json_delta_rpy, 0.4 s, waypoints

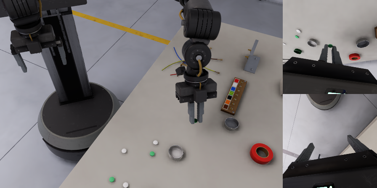R 457 -5 185, 0 0 -100, 0 100 0, 110. L 717 409 74, 42 -4 -91, 10 100 0, 14. Camera 1111 126 716, -63 18 -75, 28 96 -1

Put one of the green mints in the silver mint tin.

{"right": {"position": {"x": 0.1, "y": 0.1, "z": 0.0}}, "left": {"position": {"x": 16.3, "y": 95.2, "z": -3.6}, "rotation": {"roll": 0.2, "pitch": 0.0, "yaw": 4.3}, "grip": 0.10}}
